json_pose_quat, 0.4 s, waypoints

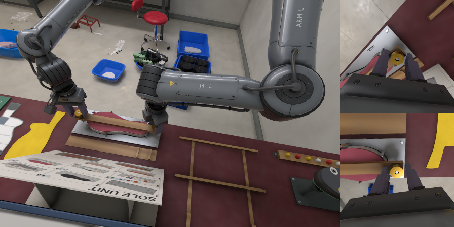R 565 -40 72, 1 0 -100, 78 -62 1, 39. L 357 194 71, 0 0 -100, 20 98 0, 39. Base. Camera 580 458 646, -44 -39 -81, -76 64 10
{"right": {"position": [0.565, -0.040, 0.072], "rotation": [0.002, 0.901, 0.433, 0.002], "gripper": 0.039}, "left": {"position": [0.357, 0.194, 0.071], "rotation": [0.000, 0.103, 0.995, 0.002], "gripper": 0.039}, "base": [0.000, 0.000, 0.000]}

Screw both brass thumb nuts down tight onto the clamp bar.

{"right": {"position": [0.566, -0.039, 0.073], "rotation": [0.003, 0.811, 0.585, 0.003]}, "left": {"position": [0.357, 0.193, 0.071], "rotation": [0.001, -0.078, 0.997, 0.002]}}
